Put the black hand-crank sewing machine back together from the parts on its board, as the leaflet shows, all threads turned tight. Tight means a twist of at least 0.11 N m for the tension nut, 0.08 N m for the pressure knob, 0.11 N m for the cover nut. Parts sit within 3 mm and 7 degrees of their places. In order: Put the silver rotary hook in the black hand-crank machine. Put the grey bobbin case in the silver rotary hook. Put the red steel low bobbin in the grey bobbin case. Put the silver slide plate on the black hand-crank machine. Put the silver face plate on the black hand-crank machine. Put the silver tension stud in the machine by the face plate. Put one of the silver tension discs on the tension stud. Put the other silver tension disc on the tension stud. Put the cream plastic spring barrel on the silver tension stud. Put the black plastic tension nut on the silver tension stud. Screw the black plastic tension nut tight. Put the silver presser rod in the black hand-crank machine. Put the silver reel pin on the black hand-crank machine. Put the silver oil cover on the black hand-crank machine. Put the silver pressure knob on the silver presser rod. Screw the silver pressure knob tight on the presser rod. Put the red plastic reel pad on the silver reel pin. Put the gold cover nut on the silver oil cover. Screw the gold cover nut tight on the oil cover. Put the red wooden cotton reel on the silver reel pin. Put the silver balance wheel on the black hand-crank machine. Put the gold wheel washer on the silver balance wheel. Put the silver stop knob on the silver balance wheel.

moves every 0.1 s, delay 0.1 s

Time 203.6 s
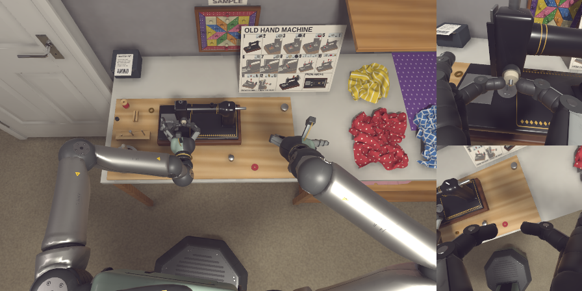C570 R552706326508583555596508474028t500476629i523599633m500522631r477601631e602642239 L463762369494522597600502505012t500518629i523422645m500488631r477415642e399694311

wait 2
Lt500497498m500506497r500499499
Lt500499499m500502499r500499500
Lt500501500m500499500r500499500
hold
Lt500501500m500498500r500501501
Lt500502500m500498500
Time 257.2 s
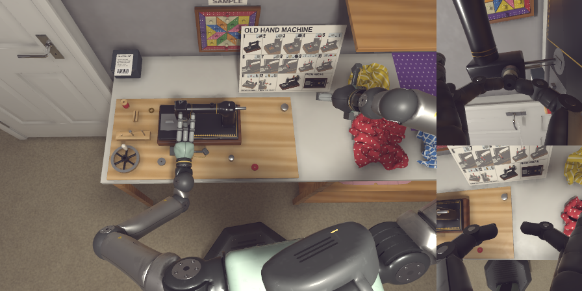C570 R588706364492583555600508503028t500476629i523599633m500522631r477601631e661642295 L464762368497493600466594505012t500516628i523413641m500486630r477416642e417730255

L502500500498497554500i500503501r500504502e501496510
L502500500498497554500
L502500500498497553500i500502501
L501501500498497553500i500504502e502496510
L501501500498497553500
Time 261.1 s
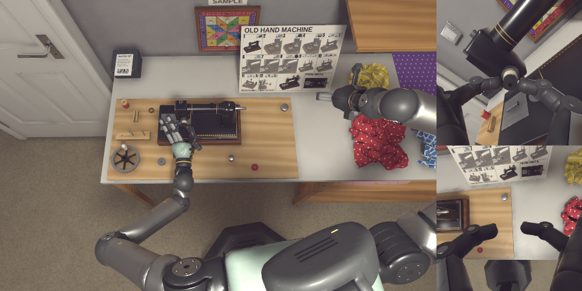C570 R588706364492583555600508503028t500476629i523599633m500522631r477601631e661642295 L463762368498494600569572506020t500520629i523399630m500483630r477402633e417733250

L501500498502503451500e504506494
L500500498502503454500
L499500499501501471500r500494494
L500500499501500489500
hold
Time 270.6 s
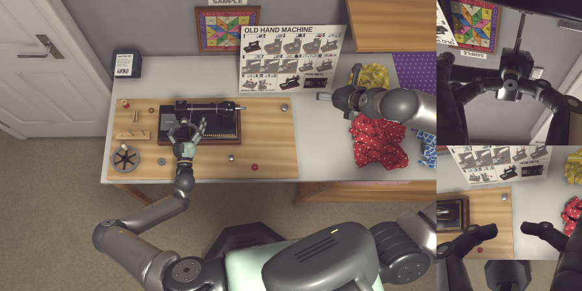C570 R588706364492583555600508503028t500476629i523599633m500522631r477601631e661642295 L464762368497494600402519498016t500519629i523422645m500485630r477422645e417728259

L500498499502503451500
L500498498502503450500m500499500e501504494
L499498498502503451500m500501500
L499499498502503449500m500501500
L499499499502503451500t500499500e501505495
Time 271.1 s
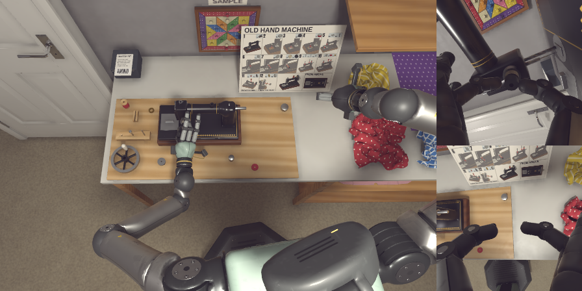C570 R588706364492583555600508503028t500476629i523599633m500522631r477601631e661642295 L464762368498494600456590504020t500521629i523422645m500483630r477422645e416730255

L499499499502502450500i500489494m500499500r500489494
L499499499502502450500i500484491r500486492e502504495
L499500498503503450500i500484491r500486492
L499499499503503450500i500490493r500489493
L500500499502503451500e501504495
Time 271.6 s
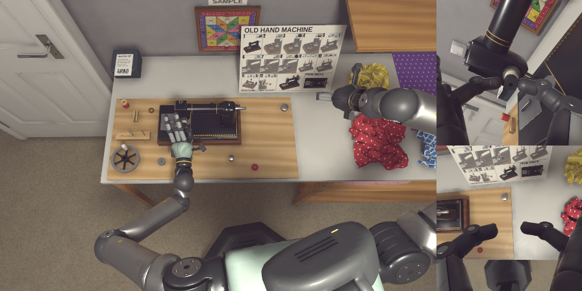C570 R588706364492583555600508503028t500476629i523599633m500522631r477601631e661642295 L463762368497493600546588507020t500520629i523406636m500483630r477408638e417732251

L500500499502503450500i500498498
L499499499502503450500i500497498
L500500498502503451500i500495496e503505494
L500500498502502454500i500493494r500498498
L500500499501501471500i500496496r500496497
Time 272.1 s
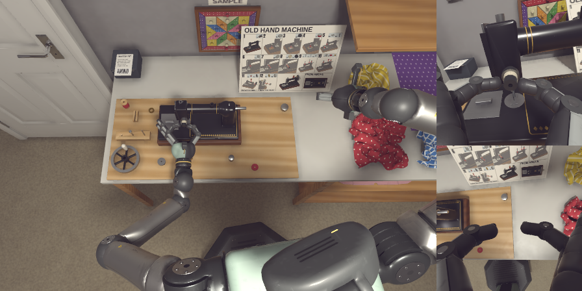C570 R588706364492583555600508503028t500476629i523599633m500522631r477601631e661642295 L463762368497494600599516503020t500520629i523403634m500482630r477403634e418735247

L500500499501501489500i500496497r500496496
Li500497498r500496497
hold
L500498499500500501500t500498500i500499499m500501500r500498498
L500498499500500504500t500495500m500504500r500499499
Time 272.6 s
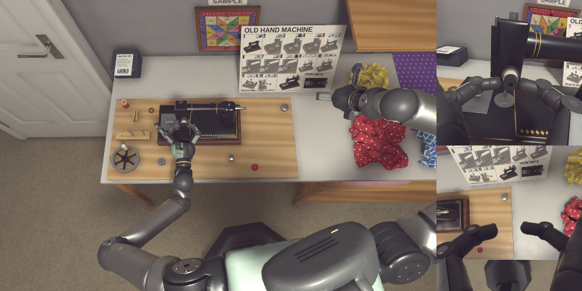C570 R588706364492583555600508503028t500476629i523599633m500522631r477601631e661642295 L463762368498493600600498502020t500520629i523399630m500482630r477398630e419736246

L500499499500499507500
L500499499499499510500t500496500m500504500
L500499499499499514500t500499499m500504498
L500499499499499522500t500494496i500501500m500512493r500505504e498496506
L500499500499498530500t500489493i500504503m500519488r500506505
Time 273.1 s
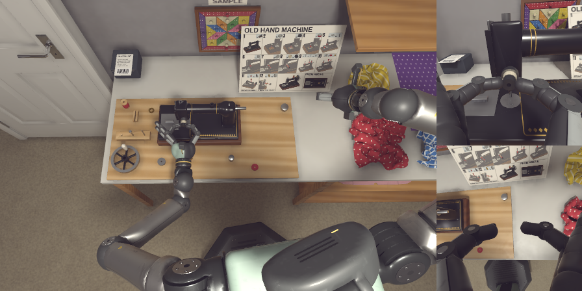C570 R588706364492583555600508503028t500476629i523599633m500522631r477601631e661642295 L463762368497494600598517504014t500517629i523400631m500485630r477397629e418736247

L500499500499498540500t500488492i500506505m500520487r500506505
L501498499498498547500t500487493i500505504m500520488r500506505e498495508
L501498499498497551500i500504502r500506505
L501498500498497551500i500503502r500507505e499494510
L501499500498497551500t500487492i500502502r500507504
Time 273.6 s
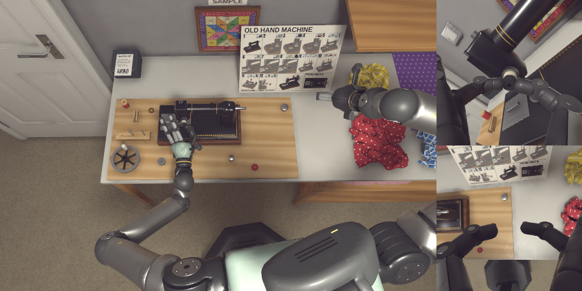C570 R588706364492583555600508503028t500476629i523599633m500522631r477601631e661642295 L463762368497494600554584507011t500516628i523410639m500487630r477406637e417733250

L501499500498497550500i500506503m500521487r500506504
L501499499499498538500i500503502r500507504
L501499499499499525500i500501500r500507504e499497506
L500499499499499519500r500504502
L500499499499499518500r500503502
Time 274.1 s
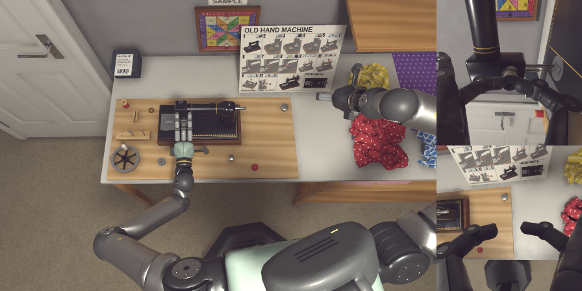C570 R588706364492583555600508503028t500476629i523599633m500522631r477601631e661642295 L464762368498494600487599506011t500516628i523416643m500487630r477417643e417731253

L501499499500499518500
L501499499500499518500
L501499499499499517500r500500499
L501499500499499517500
L501499500500499518500e501497506
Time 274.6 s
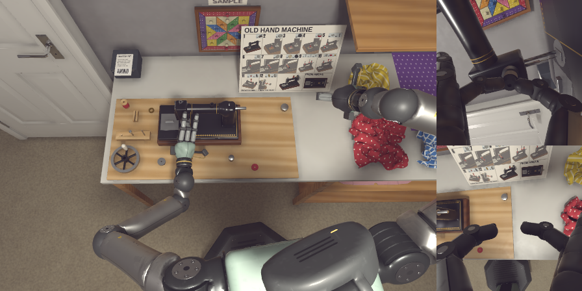C570 R588706364492583555600508503028t500476629i523599633m500522631r477601631e661642295 L464762368497494600452588504011t500516628i523417643m500487630r477419644e416730255

L501499499500499518500r500503501
L501499500499499518500
L501499500499499518500
L501499499500499518500
L501499499500499517500
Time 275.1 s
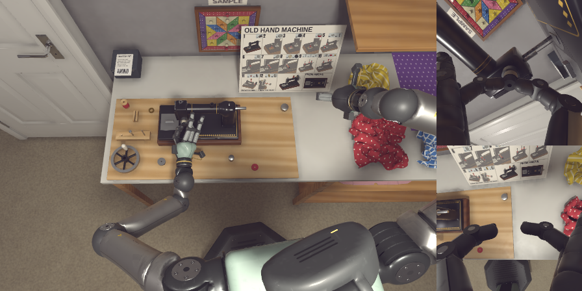C570 R588706364492583555600508503028t500476629i523599633m500522631r477601631e661642295 L464762368498494600428569503011t500516628i523417643m500487630r477421645e416729256

L501499500499499517500
L501499499499499518500e500498506
L501499499500499518500
L501499500500499518500
L501499500499499518500
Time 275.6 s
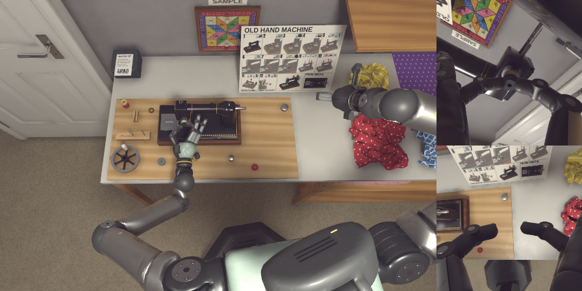C570 R588706364492583555600508503028t500476629i523599633m500522631r477601631e661642295 L464762368498493600409541501011t500516628i523417643m500487630r477422645e416728258

L501499500499498516500
L501499500500499510500
hold
hold
L501499500500499509500
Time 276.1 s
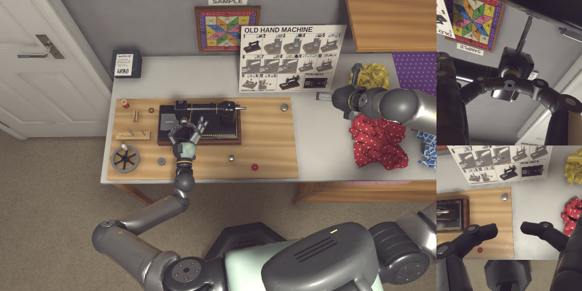C570 R588706364492583555600508503028t500476629i523599633m500522631r477601631e661642295 L464762368498493600403523499011t500516628i523417643m500487630r477422645e416728258

L501500500499499517500e501497506
L501500500499499519500
L501500500499499519500
L501500500499499519500
L501500500499499519500
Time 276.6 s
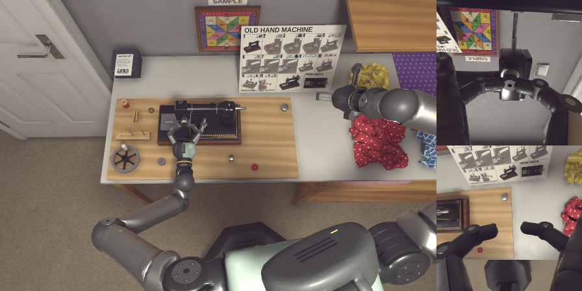C570 R588706364492583555600508503028t500476629i523599633m500522631r477601631e661642295 L464762368498494600400493497011t500516628i523417643m500487630r477422645e416727260

L501500500499498518500
L501500500500498518500
L501500499500499519500e502498506
L501500499499499519500
L501500500499499519500
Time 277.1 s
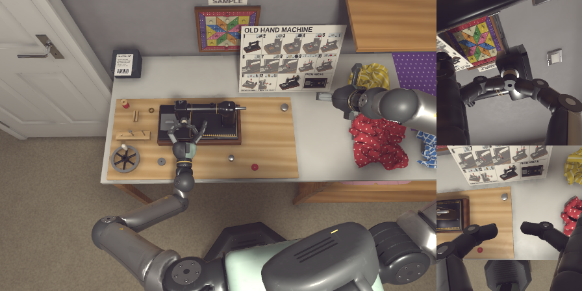C570 R588706364492583555600508503028t500476629i523599633m500522631r477601631e661642295 L464762368498493600409459495011t500516628i523417643m500487630r477422645e416726261

L501500500499499517500
L501500500500499510500
hold
hold
L500499499500500500500
hold
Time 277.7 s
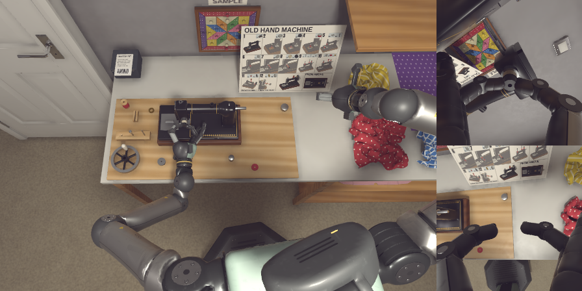C570 R588706364492583555600508503028t500476629i523599633m500522631r477601631e661642295 L464762368498493600419442494011t500516628i523417643m500487630r477422645e416725262

hold
hold
L501500500500500497500t500488493i500495497m500517490
L501500500501500492500t500495497i500498499m500508496
L501499499501500484500t500501500i500501500m500501500
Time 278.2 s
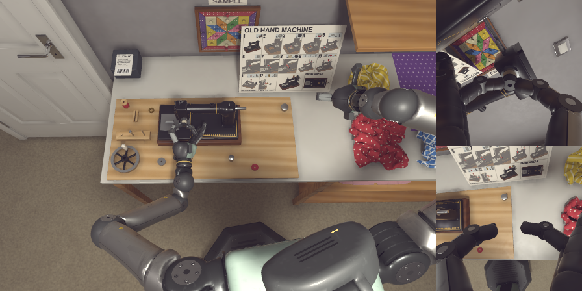C570 R588706364492583555600508503028t500476629i523599633m500522631r477601631e661642295 L464762368498494600417445495011t500516628i523416643m500487630r477422645e416725262

L501499499501501476500i500501501m500499500
L501499499501502464500t500501500
L501498499502502453500i500502502m500499500e501504496
L501499499502502449500t500502500i500497498m500498500r500496498
L500499499502503448500m500497500
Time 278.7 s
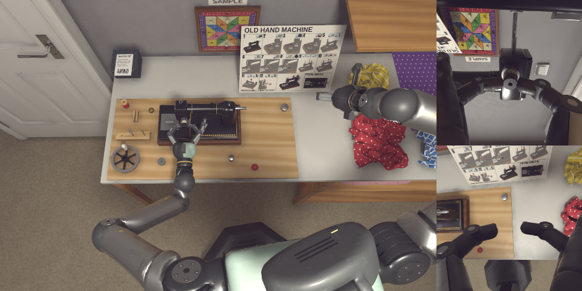C570 R588706364492583555600508503028t500476629i523599633m500522631r477601631e661642295 L464762368497494600400504497016t500519629i523417644m500485630r477422645e416727259

L500499499502503448500t500502500r500496498e500504494
L499498498503503449500
L500498499503503448500
L499498498502503449500e500503494
L499498498502503448500t500499500i500490494r500491495
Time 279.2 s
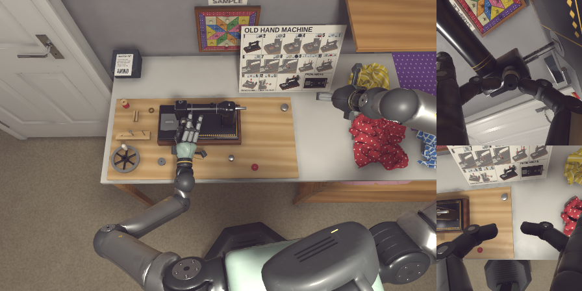C570 R588706364492583555600508503028t500476629i523599633m500522631r477601631e661642295 L464762368497493600448585504020t500520629i523417644m500482630r477418643e417730255

L499499499502503451500i500491494r500489494
L500499499501502469500r500490494
L500499499501501490500i500494496r500494496
hold
Li500494496
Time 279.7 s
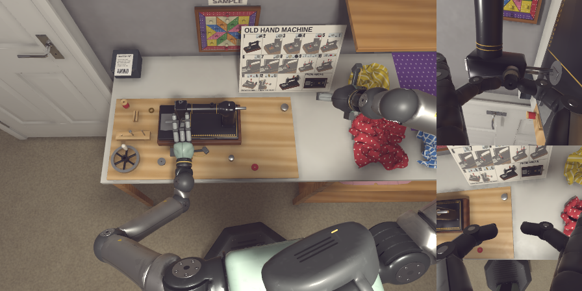C570 R588706364492583555600508503028t500476629i523599633m500522631r477601631e661642295 L464762368498493600502600507020t500520629i523411640m500482630r477406636e417732252

Lt500498500i500488490m500501500r500492493
L499499499500500503500t500495500m500505500
L499499499499499507500
L499499499499499511500t500496500m500505500e499497505
L500499499500499513500t500499499m500504498r500499500
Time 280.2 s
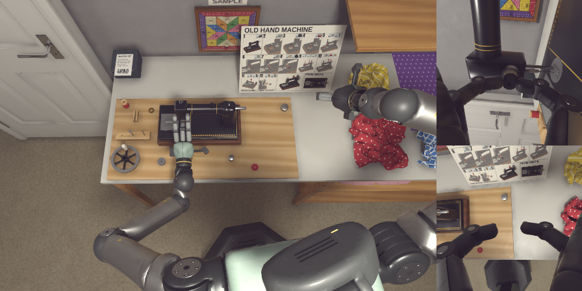C570 R588706364492583555600508503028t500476629i523599633m500522631r477601631e661642295 L463762368497494600495600506014t500517629i523401633m500485631r477399629e417731252

L500499499500499515500t500494496i500499499m500512493r500501501
L500499499499499517500t500488492i500502502m500519487r500505504
L500499500499499517500t500487491i500505504m500521486r500506505
L500499499499499518500t500486492i500506505m500521487r500506505
L501499499500499518500i500506504r500506505
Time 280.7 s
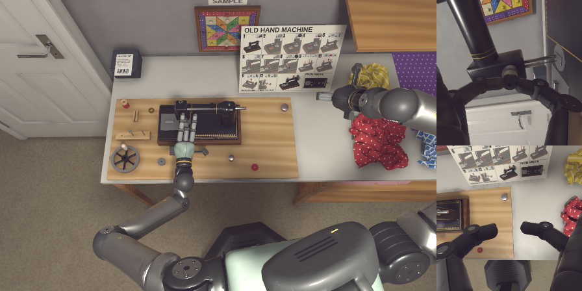C570 R588706364492583555600508503028t500476629i523599633m500522631r477601631e661642295 L463762368497494600466594505012t500516628i523404635m500486630r477402633e416730254

L501499500500499518500i500505504r500507505e501497506
L501499500499499518500r500507504
L501499500499499518500r500507504
L501499500499499518500r500507504
L501499500499499518500t500486491r500507504
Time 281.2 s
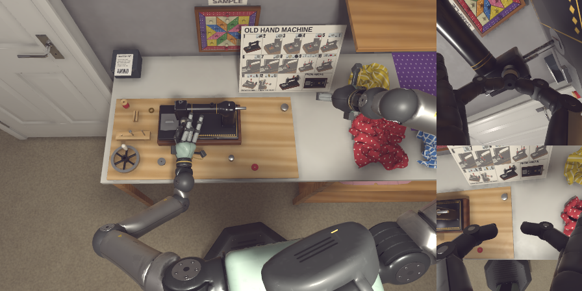C570 R588706364492583555600508503028t500476629i523599633m500522631r477601631e661642295 L464762368497494600436577503012t500516629i523411640m500487630r477412640e416729255

L501500500500499518500i500501500r500507504
L501500500500499518500r500506503
L501500500499499518500i500502501r500505503
L501500500499499517500i500505503e499496506
L501500500499499513500
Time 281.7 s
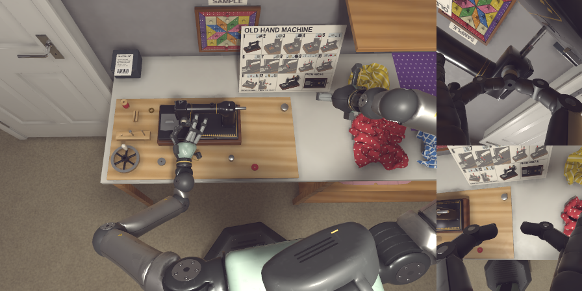C570 R588706364492583555600508503028t500476629i523599633m500522631r477601631e661642295 L464762368497493600414552501012t500516629i523412640m500487630r477421645e417729256

L501500500499499509500
L501499499499500507500
L501499499500500506500
L501499500500499506500
L501499500500499506500
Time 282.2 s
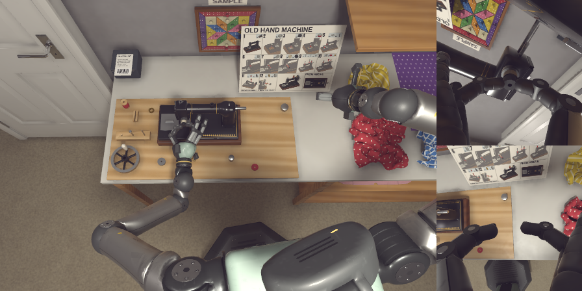C570 R588706364492583555600508503028t500476629i523599633m500522631r477601631e661642295 L464762368498493600407538500012t500516629i523417643m500487630r477422645e416728258

L501499499500500506500
L501499499500500506500
L501499500499499506500
L501499500499499506500
L501499500500499506500
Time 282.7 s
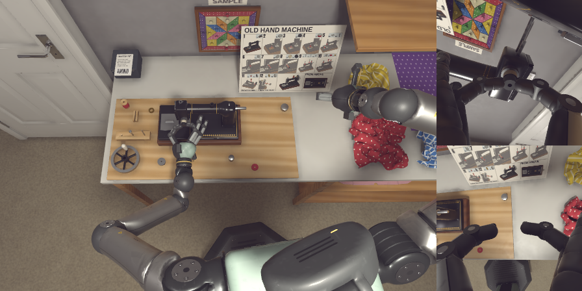C570 R588706364492583555600508503028t500476629i523599633m500522631r477601631e661642295 L464762368497494600404528499012t500516629i523417643m500487630r477422645e416728258

L501499500500499506500
L501500499500500506500
L501500499500500506500
L501499500499499507500
L501499500499499506500
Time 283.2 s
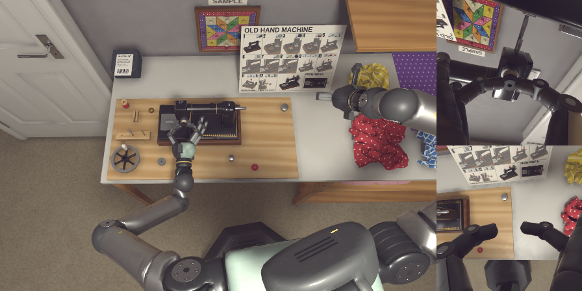C570 R588706364492583555600508503028t500476629i523599633m500522631r477601631e661642295 L464762368498493600401517499012t500516629i523417643m500487630r477422645e416728258

L501499499500499506500
L501499499500499506500
hold
hold
L501499499500500497500t500489494i500501500m500516491
